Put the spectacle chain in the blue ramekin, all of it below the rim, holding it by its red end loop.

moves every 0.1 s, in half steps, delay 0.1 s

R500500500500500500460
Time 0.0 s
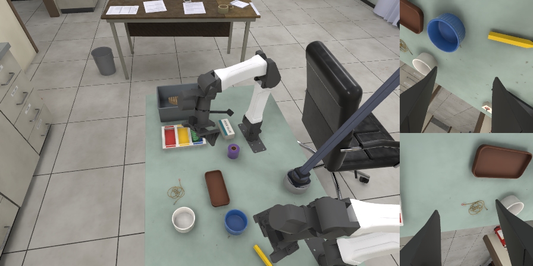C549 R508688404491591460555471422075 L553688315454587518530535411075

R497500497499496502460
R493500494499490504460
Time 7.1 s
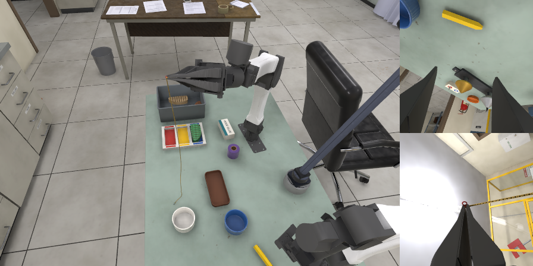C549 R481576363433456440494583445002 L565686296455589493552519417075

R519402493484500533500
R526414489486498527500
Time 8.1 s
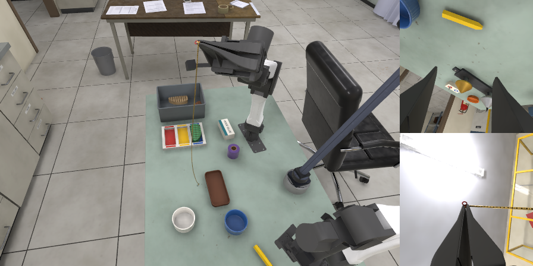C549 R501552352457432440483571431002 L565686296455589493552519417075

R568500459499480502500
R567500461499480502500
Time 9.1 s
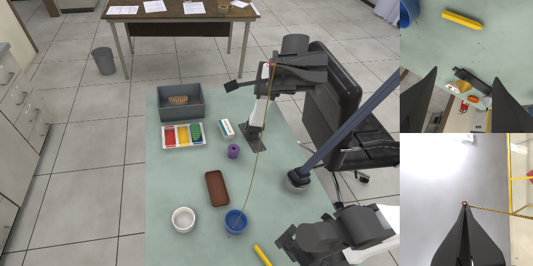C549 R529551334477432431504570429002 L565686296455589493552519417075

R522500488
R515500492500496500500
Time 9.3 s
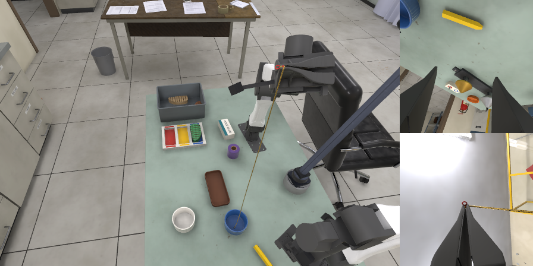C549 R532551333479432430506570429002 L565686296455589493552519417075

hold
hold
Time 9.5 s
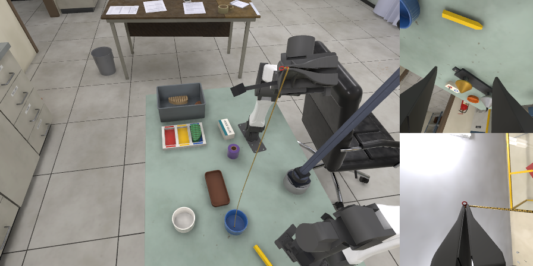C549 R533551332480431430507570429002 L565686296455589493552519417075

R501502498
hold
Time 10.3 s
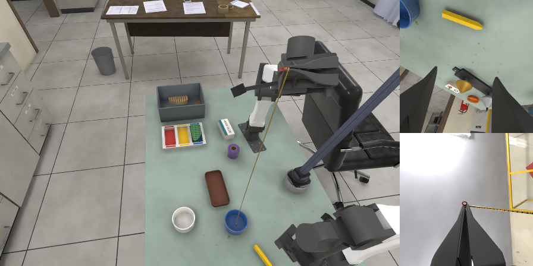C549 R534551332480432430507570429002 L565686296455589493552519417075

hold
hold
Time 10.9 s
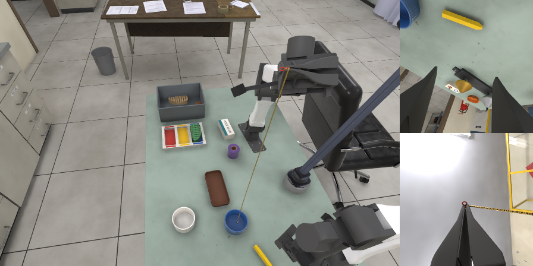C549 R534551332480432430507570429002 L565686296455589493552519417075

hold
hold
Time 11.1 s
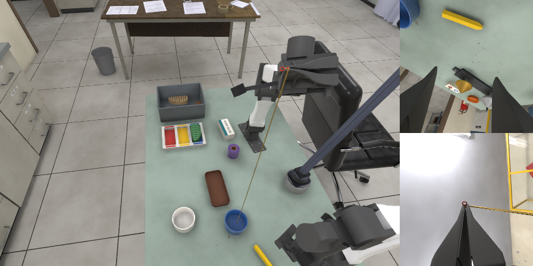C549 R534551332480432430507570429002 L565686296455589493552519417075

hold
hold
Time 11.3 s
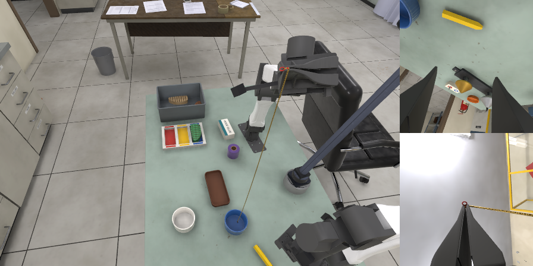C549 R534551332480432430507570429002 L565686296455589493552519417075

hold
hold
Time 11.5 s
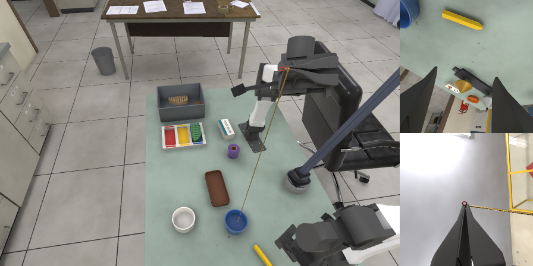C549 R534551332480432430507570429002 L565686296455589493552519417075

hold
hold
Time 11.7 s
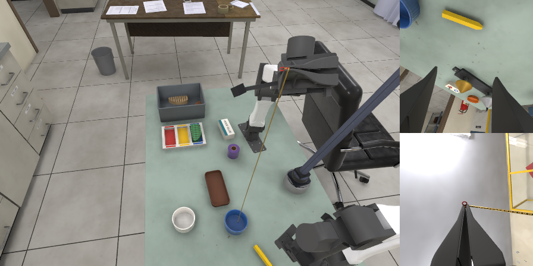C549 R534551332480432430507570429002 L565686296455589493552519417075

hold
hold
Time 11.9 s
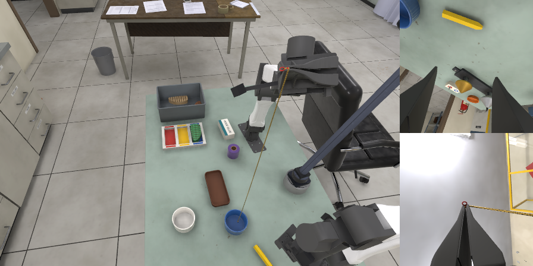C549 R534551332480432430507570429002 L565686296455589493552519417075

hold
hold
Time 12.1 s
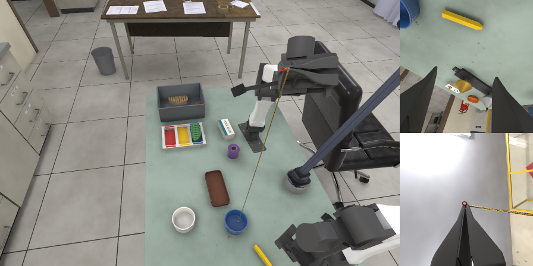C549 R534551332480432430507570429002 L565686296455589493552519417075

hold
hold
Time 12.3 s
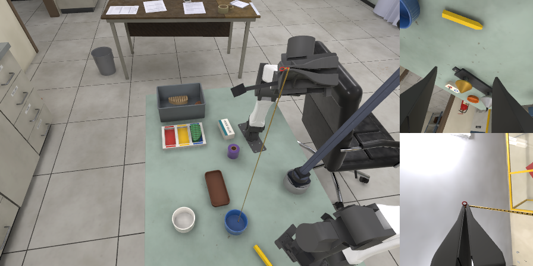C549 R534551332480432430507570429002 L565686296455589493552519417075

R500506500502500501500
R499514502504500499500
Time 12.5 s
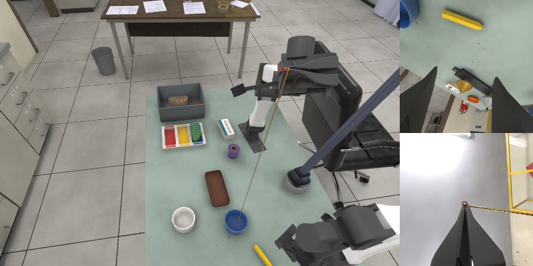C549 R533551332480432430507570429002 L565686296455589493552519417075

R498528506509500498500
R497538512511500497500
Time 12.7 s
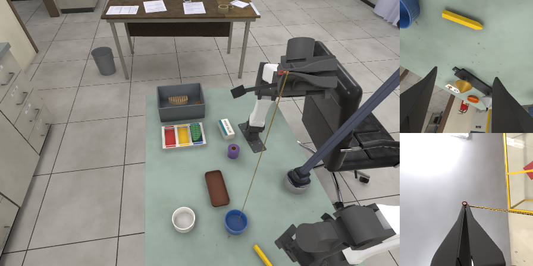C549 R533553332479433429507572431002 L565686296455589493552519417075

R496550513516500496500
R494562513521500493500
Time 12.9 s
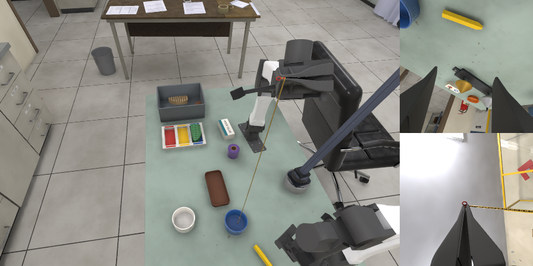C549 R533557333479437426508575434002 L565686296455589493552519417075

R493580509525500493500
R495596505532500490500
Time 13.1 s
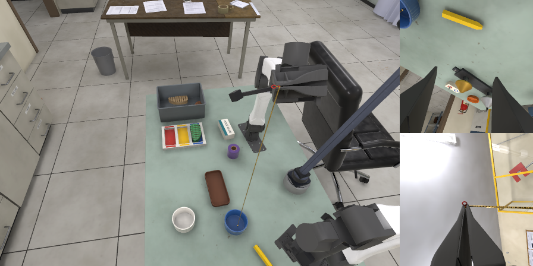C549 R533563334478442421510579439002 L565686296455589493552519417075

R498608499536500489500
R501616498539500488500
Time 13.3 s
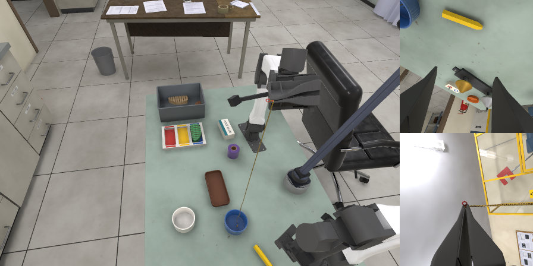C549 R532572334476452416512585448002 L565686296455589493552519417075

R500622500541500489500
R500624500541500487500
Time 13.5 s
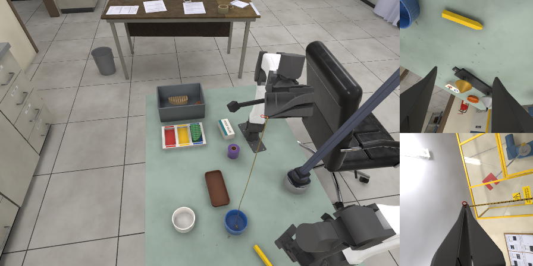C549 R532584334475464410515590459002 L565686296455589493552519417075

R502624501541500487500
R502626499541500487500
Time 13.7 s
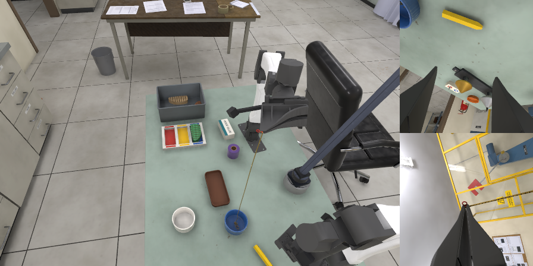C549 R533595334474477406519594472002 L565686296455589493552519417075

R501626496541502489500
R499626496541502489500
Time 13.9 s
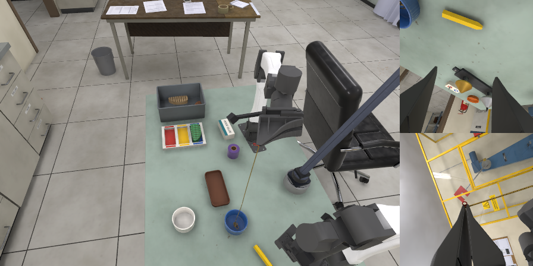C549 R533607334473491404523596485002 L565686296455589493552519417075

R499626498541500489500
R500624500541500487500
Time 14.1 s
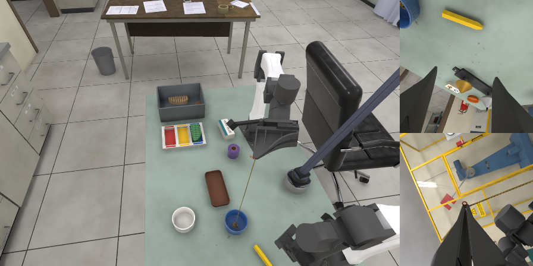C549 R533619333473505404526597498002 L565686296455589493552519417075

R502622501541500487500
R500622500541500487500
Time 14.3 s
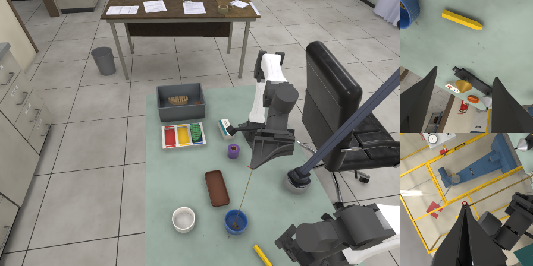C549 R533630333473519405530595510002 L565686296455589493552519417075

R498624499541500489500
R499624498541500489500
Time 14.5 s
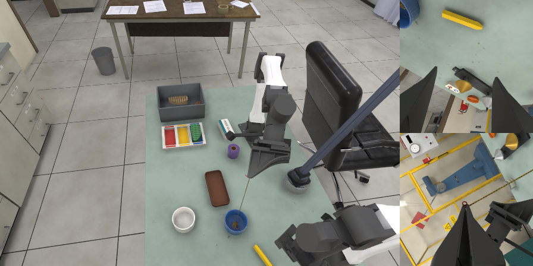C549 R533642333475532409534591523002 L565686296455589493552519417075

R499628496543500489500
R501628496543500487500
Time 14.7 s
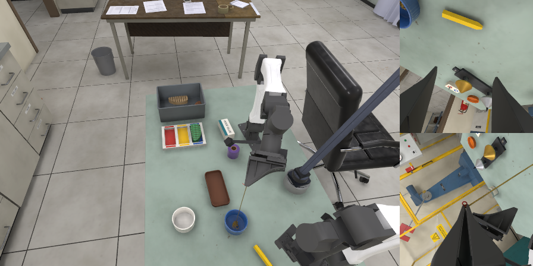C549 R533653332476545414537586535002 L565686296455589493552519417075

R501626498541502487500
R501624498541502487500
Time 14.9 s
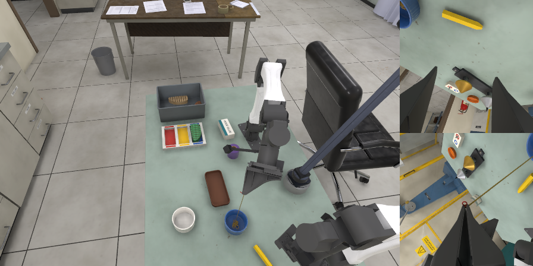C549 R533665332478557421540579546002 L565686296455589493552519417075

R501622496541500489500
R504624495541500489500
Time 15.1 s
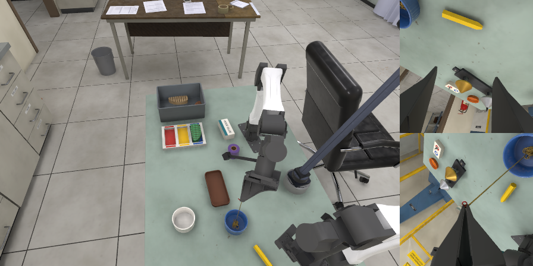C549 R533677332480568430543571556002 L565686296455589493552519417075

R503622497539500488500
R503620497537500488500
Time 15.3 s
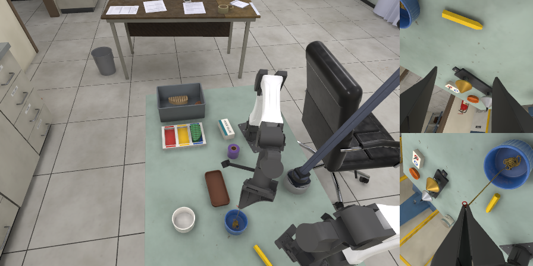C549 R533688331482577439545561565002 L565686296455589493552519417075

R503612497534500489500
R503598497527500491500
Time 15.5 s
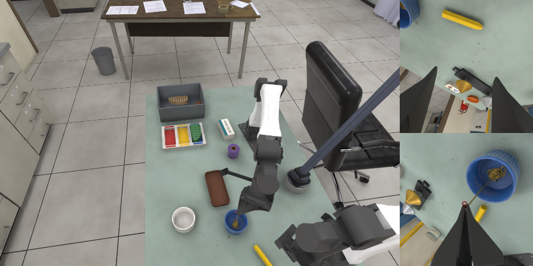C549 R533700331486585449547551572002 L565686296455589493552519417075

R503584497523500494500
R501572498516500496500
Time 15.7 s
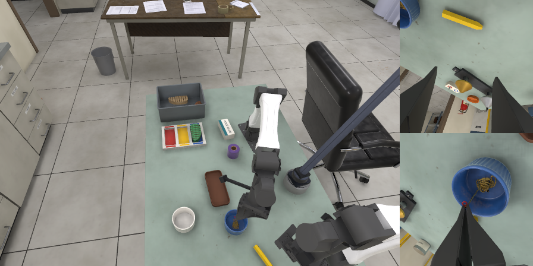C549 R534708330488589456548544576002 L565686296455589493552519417075

R500558500511500497500
R500544500507500498500
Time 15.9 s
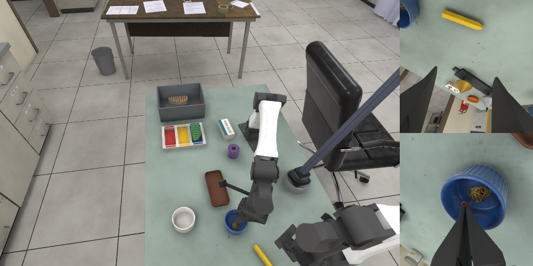C549 R533715330489591460549540578002 L565686296455589493552519417075

R500532500
R500520500
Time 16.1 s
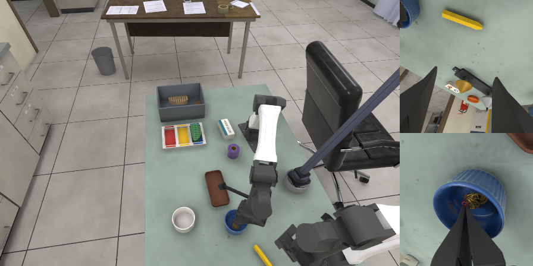C549 R533719330489592462549538579002 L565686296455589493552519417075

R500510500
hold
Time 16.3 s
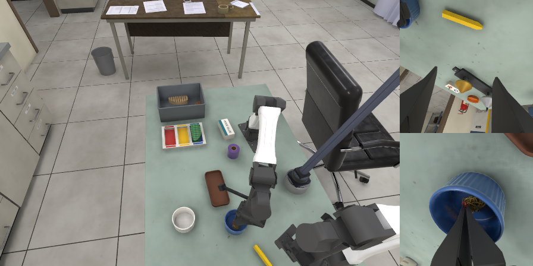C549 R533720330489592462549538579002 L565686296455589493552519417075

hold
hold
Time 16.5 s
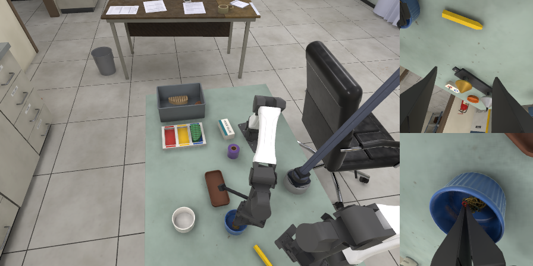C549 R533720330489592462549538578002 L565686296455589493552519417075

R502506501501500498511
hold
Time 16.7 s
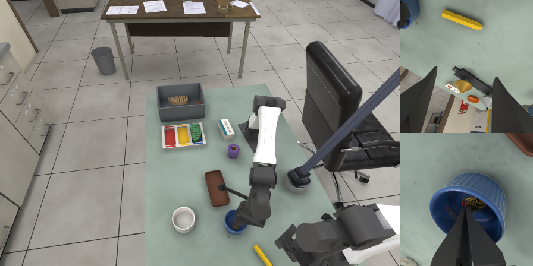C549 R533720330489592462549538578002 L565686296455589493552519417075

hold
hold
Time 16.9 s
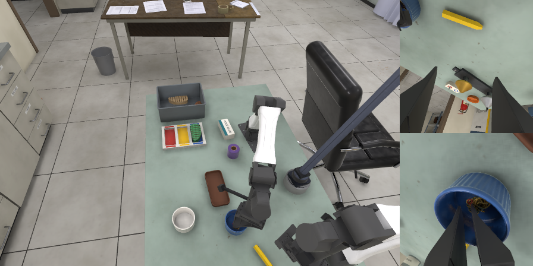C549 R533719329488591461549540578013 L565686296455589493552519417075

R504508509
hold
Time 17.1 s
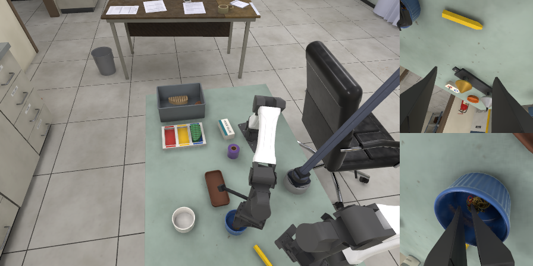C549 R533719329488591461549540578013 L565686296455589493552519417075

hold
R506502510
